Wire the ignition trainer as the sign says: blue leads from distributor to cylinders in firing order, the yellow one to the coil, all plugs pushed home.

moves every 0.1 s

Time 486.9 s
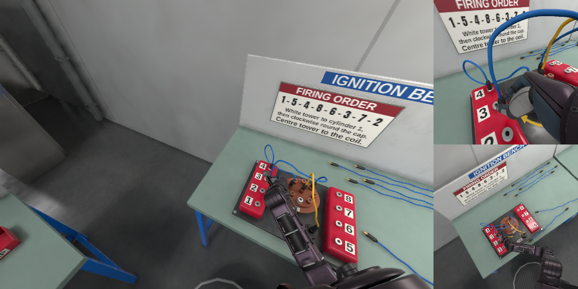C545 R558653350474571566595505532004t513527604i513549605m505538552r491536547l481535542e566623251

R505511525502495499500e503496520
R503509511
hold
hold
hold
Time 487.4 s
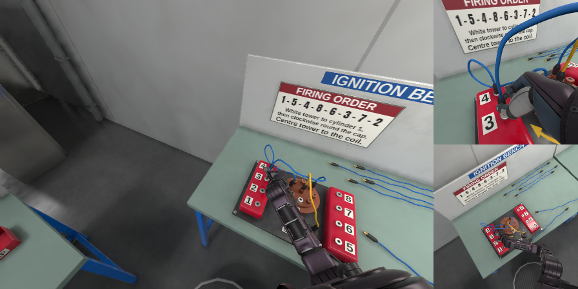C545 R560656360471570566593503538004t514527604i513549605m505538552r491536547l481535542e566622256

hold
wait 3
R499502498502500498500
R499504498503500497500
R499505498
R499503499
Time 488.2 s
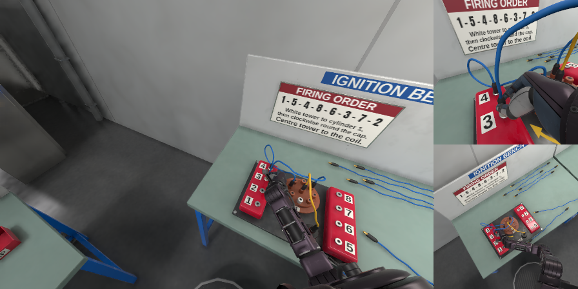C545 R560658359473569567593500538004t514527604i513549605m505538552r491536547l481535542e565623255

R499503499t503525489
R499503500
R499503500
R499502500
hold
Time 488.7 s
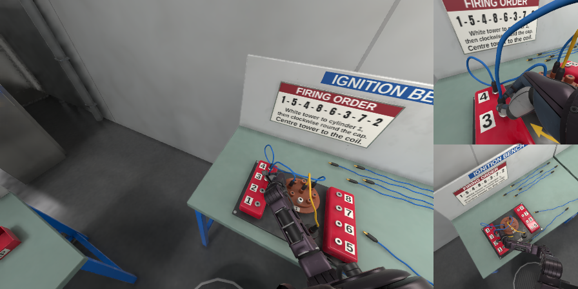C545 R560659359473569568593499538004t513527604i513549605m505538552r491536547l481535542e564623255

hold
R499504499t503530485i506470483
R498506499t504531484i507469482
R498508499t504532484
R498509500
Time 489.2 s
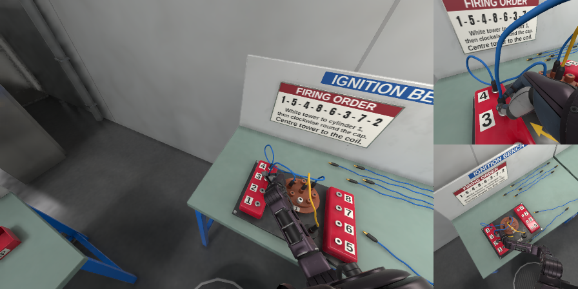C545 R560660359473568568593499538003t514528604i513549605m505538552r491536547l481535542e564624255

R498509500
hold
hold
R499503499t502525490i505475488
R499501499t500509497i501491497
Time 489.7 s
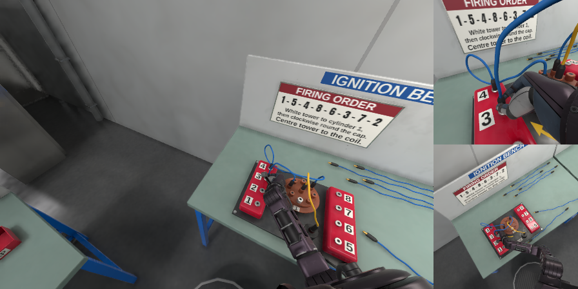C545 R560661359473568568593499538003t514527604i513549605m505538552r491536547l481535542e563624255

Rt500499500i500501500
R499500500t500497500i500503500
R499493500
R498485501
R498486500
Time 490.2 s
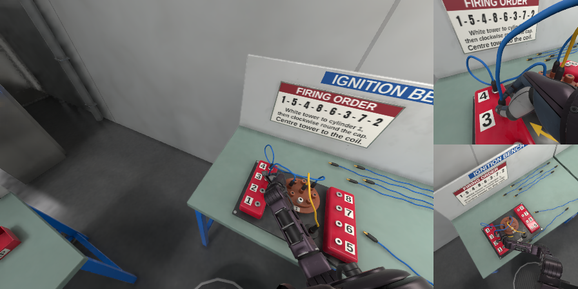C545 R559658359473569567593500538008t514524604i513552606m505538552r491536547l481535542e564623254

Ri500501500m500500501
Rm500500502r500500501l500499501
Rt499501500m500499503r500498505l501498504
Rm500499506r500499504l501498506
R499499500m500499504r500498505
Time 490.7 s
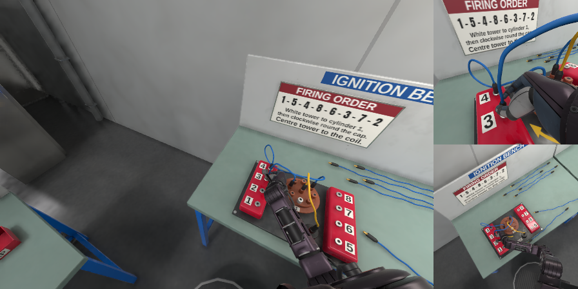C545 R559657359473569567593500538008t513525604i513554606m505537556r491535551l482533546e564623254

R499498499m500498504r500499504
Rt500504500i500494500m500500504r500499504l500500502
R500500499m500500504
R500502499t500504500i501494500
R499504499t500504500i501494499
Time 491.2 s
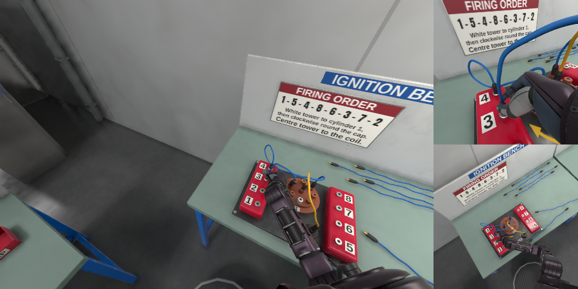C545 R559657359473569567593500538001t513528604i513548606m505536562r491534555l482533550e564623254

R499503501497500500500t500501500i501497499
R499503503493500500500t500507498i501491497m500500499r500500499l500500499e506496511
R499502504491500500500t500513496i502486495m500500497r500500497l500500498
Rt500516494i502484493l501500498
Rm500500497l501501498
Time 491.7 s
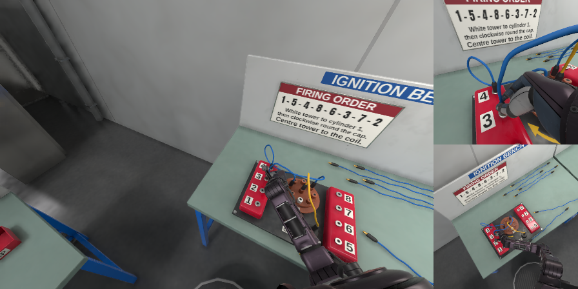C545 R560657360473573562593503538001t514528605i514546605m505536561r492534554l482533548e566622258

Rm500500497r500500498l501501498
Rr500500498
R499503500499500501500t501519493i503482492m500500497r500500498l500500498
R500505500499500503500t502529487i505473485r500500498l500500498
R501508501498500505500t503533483i506470481m500500497r500500498
R501513500498500504500r500501498l500500498
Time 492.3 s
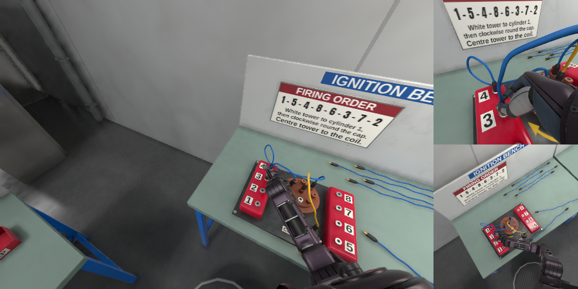C545 R560657360470573561592506538000t514529604i515545605m505537555r492534550l482534545e567622259

R499518499i506470481m500501498r500501498
R498519498l500501499
hold
R498512500
R498508500m500500499r500501499
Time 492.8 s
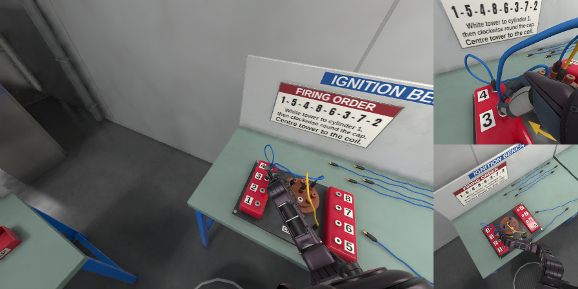C545 R560659361469572562592508538000t515529604i514545605m505538553r492534548l482535543e567622259

R499504500t501524489i504478488m500500501r500500501l500500501
R499501500t499509497i500494497m500499504r500499503l501498503
R501499495t498492500i498513500m500500506r500499507l501498504
R503496490t499490500i499515500m500500504l500499503
R507493484t498489500i499516500l500500502
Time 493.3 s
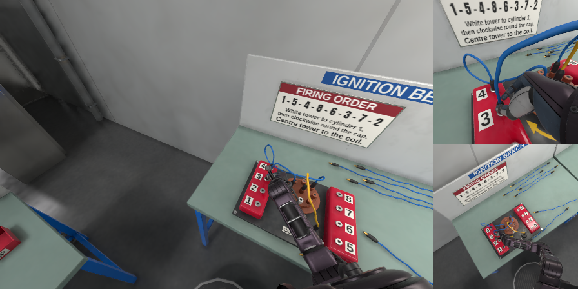C546 R561658358469574560592508538005t513526604i513550605m505537558r492534552l482533547e568622256

R508491482t500494500i500507500m500500502r500500502e515495484
R506494487t500499500i500501500l500500501
R502498494m500499504l500500501
Rl500500501
Ri500499500m500500502l500500501
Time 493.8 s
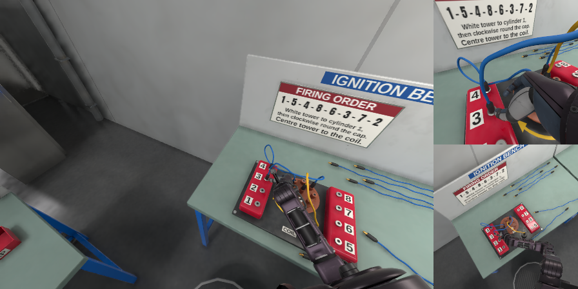C545 R563656353469574560592508538017t513519604i513560605m505536562r492534555l482533549e572620252

Rl500500501
R500497490501500499500
R501494474504498497500
R501493457507497494500
R500494446510495492500e504494439
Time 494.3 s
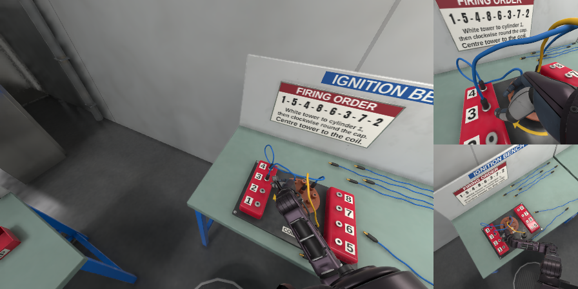C546 R564654344470572563592503540016t513519604i513560605m505537563r492534555l482533549e573620242

R499496441511495491500e499490433
R500497441511494492500
R502497441510494493500
R505497442509493494500
R512495444506492496500e489471442
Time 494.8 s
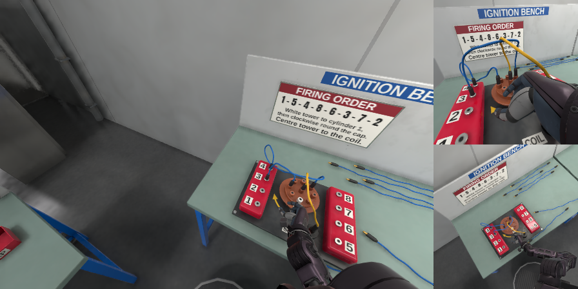C545 R565652317472564572587484547016t513519604i513560605m505537563r492534555l482533549e569613210

R521493448503492499500e502464451
R533489459501492501500
R544487472500492502500
R550485490498491502500
R551487509497492501500
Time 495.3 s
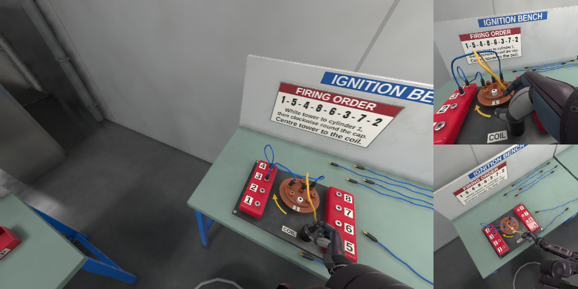C545 R583646299462563568579484559016t513519604i513560605m505537563r492534555l482533549e578595195

R547491527495492500500
R542496540493493499500
R535500547490493499500
R531503551489493499500
R528505550488494498500
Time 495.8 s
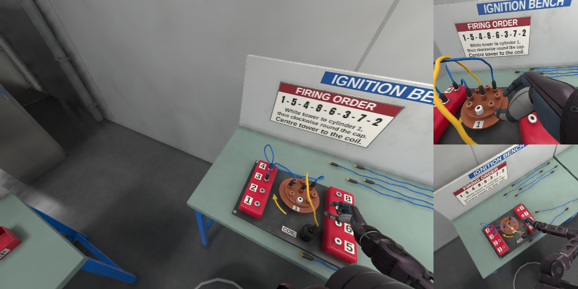C545 R601645314454569556571492570016t513519604i513560605m505537563r492534555l482533549e604582220

R528506545489495498500
R522505533491496498500
R513502517
hold
R499499499
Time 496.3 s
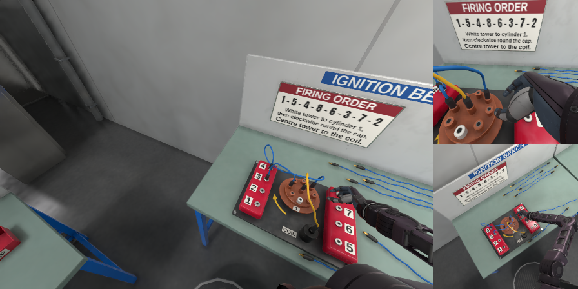C546 R611648329452577542566500575016t513519604i513560605m505537563r492534555l482533549e611574240

hold
hold
hold
R498500501
R498499501
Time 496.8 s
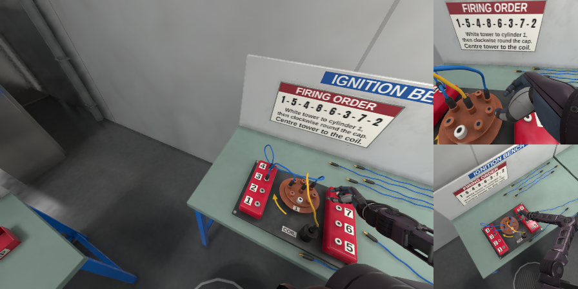C545 R611648329452577542566500575016t513519604i513560605m505537563r492534555l482533549e611574240

hold
hold
hold
B498497496
B492488483
B483475465
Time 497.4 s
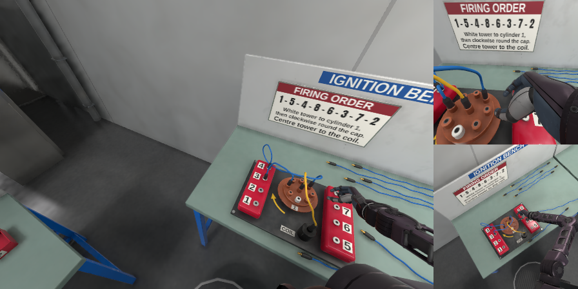C546 R612647329452577542566500575016t513519604i513560605m505537563r492534555l482533549e613574240

B475464450
B471459442
B471458440
B473461445
B479469457
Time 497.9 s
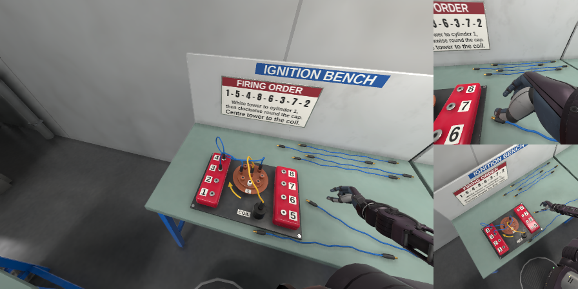C545 R610648330452577542566500575016t513519604i513560605m505537563r492534555l482533549e610574241

B487482474
hold
hold
hold
hold
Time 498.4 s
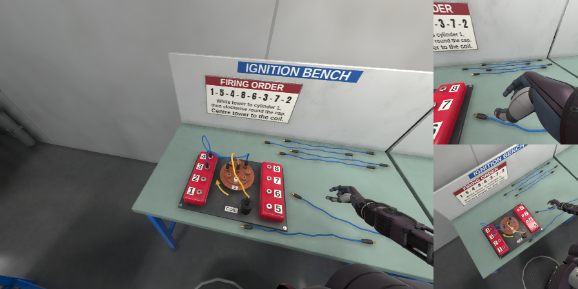C546 R611647330452577542566500575016t513519604i513560605m505537563r492534555l482533549e612573241

hold
hold
hold
hold
R495507505502497503500
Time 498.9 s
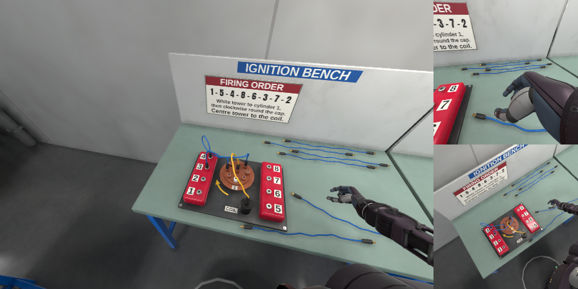C545 R611647330452577542566500575016t513519604i513560605m505537563r492534555l482533549e611574241

R493518510503494507500
R491532514503493505500
R489541517502494501500
R486544517500496498500
R486539515499498497500
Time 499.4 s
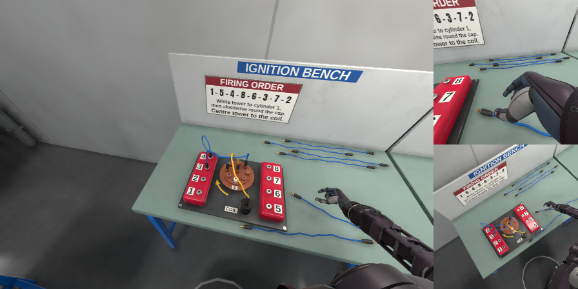C545 R606663336444572540559501581016t513519604i513560605m505537563r492534555l482533549e603592248

R487530512499499497500
R490522508
R494512504
hold
hold
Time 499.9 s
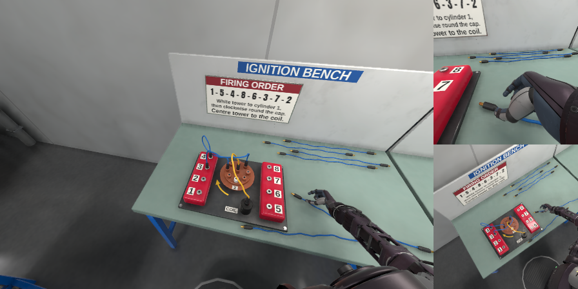C545 R603673339445574539558500581016t513519604i513560605m505537563r492534555l482533549e597600254

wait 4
R499499499
hold
hold
R499499500
hold
R495503503t500503500i500498500
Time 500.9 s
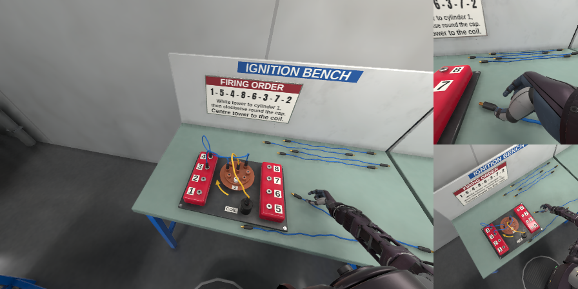C545 R603672339445574539558500581016t513519604i513560605m505537563r492534555l482533549e597600253

R488509509499499500500t501511498i501490498m500500498r500500499l501500499
R484515513499498500500t500504499i500496499m500500499r499500500l501500500
R486518513t501512497i501489497m500500498r500500498l500500499
R490518509500499499500t499495501i499505501m500500501r500500501l500500501
R494514504r500500501
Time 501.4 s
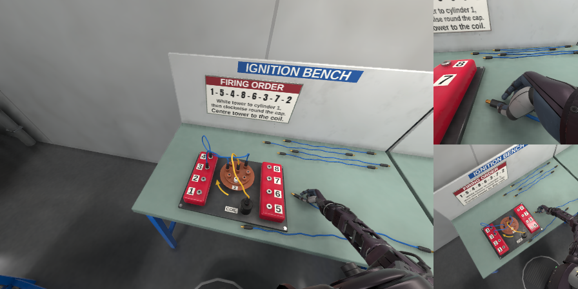C545 R598679344445574537557500583002t513529603i514551603m506537561r492534555l482533549e591605260

R496509501i499507502
R498504500
hold
hold
Rt500505500i500495500
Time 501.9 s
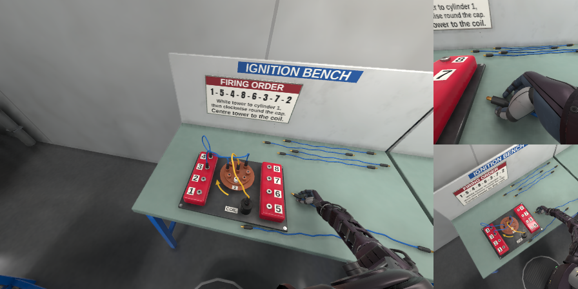C545 R597682344445575537556500583013t513521604i513558605m506537562r492534556l482533550e588607263

Rt500504500
Rt500504500i500495500
Rt499503500i500495500
Rt499503500i500495500
Rt500504500i501494500
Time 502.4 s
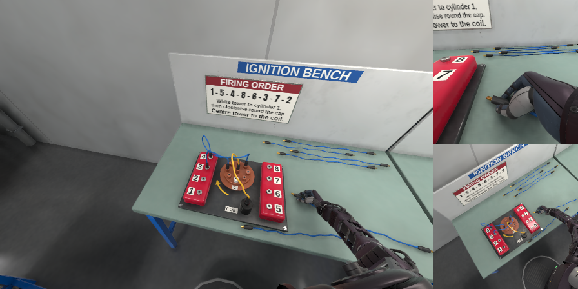C545 R597682344445575537556500583006t513526604i513552606m506537562r491534556l482533550e588607262

Rt500504499i501494498
Rt501514495i502485494m500500498r500500498l500500498
Rt502522491i504478489m500500497
Ri504479491r500500497
Rt501520492i503482492m500500497l501500498
